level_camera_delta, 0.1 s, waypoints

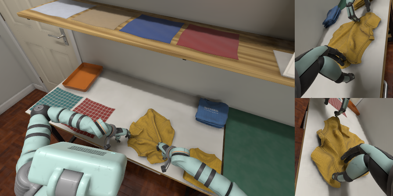R 116 802 328, -1 100 3, -45 -3 89, 40, tips 13 12 105, 17 65 105, 3 65 105. L -97 784 397, 0 100 0, -87 0 -50, 39, tips 13 -16 105, 18 -73 105, 3 -62 106. Base. Camera 1641, 4 74 67, 100 -5 0

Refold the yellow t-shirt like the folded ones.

R499488501500497500499t499502500i500500500m500500500 L498493499500502500497t500501500i500507500m500500500 B500500500
